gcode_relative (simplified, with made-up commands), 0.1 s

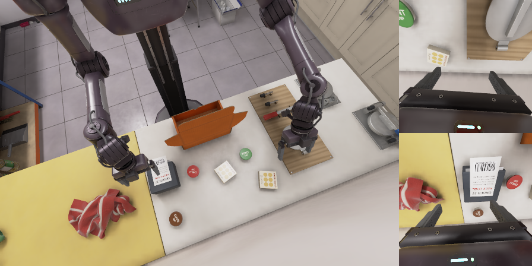R 481 -219 162, 26 -1 -97, 0 100 -1, 110. L 592 380 127, 48 -4 -88, 8 100 0, 110. Base. Camera 643 -7 847, -35 7 -93, 33 94 -5

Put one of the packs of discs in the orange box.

M100 (base) 12.5 -1.4 0.1
